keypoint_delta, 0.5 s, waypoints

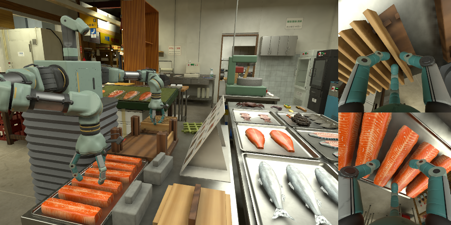R -245 368 611, 0 100 0, -24 0 -97, 70, tips 0 -44 147, 37 21 147, -37 21 147. L -77 363 1228, 0 100 1, -23 1 -97, 25, tips 0 21 147, 18 -10 146, -18 -10 146. Base. Camera 427, 0 24 97, 100 -1 0

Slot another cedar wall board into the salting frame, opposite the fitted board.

R500500500501500505499500496t500500500i500500500m500500500 L500511500501500506498500493t500496500i497502500m503502500 B500500500
